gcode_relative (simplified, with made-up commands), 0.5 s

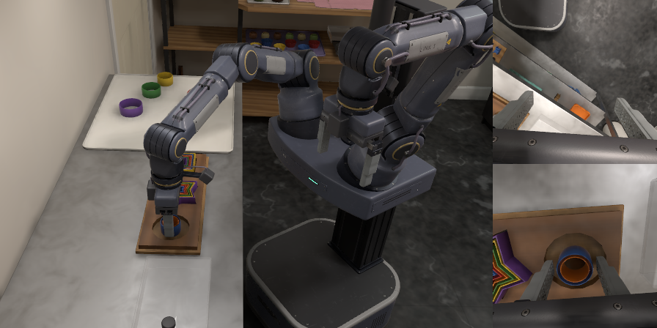R 619 65 40, 0 0 -100, 52 85 0, 57. L 372 328 291, 0 0 -100, 0 100 0, 110. Base. Camera 953 841 833, -46 -66 -60, -84 54 4

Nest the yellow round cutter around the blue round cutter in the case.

T1 G91 G1 X-2.1 Y-4.4 Z25.8 A0.0 B0.0 C0.0 S55.9
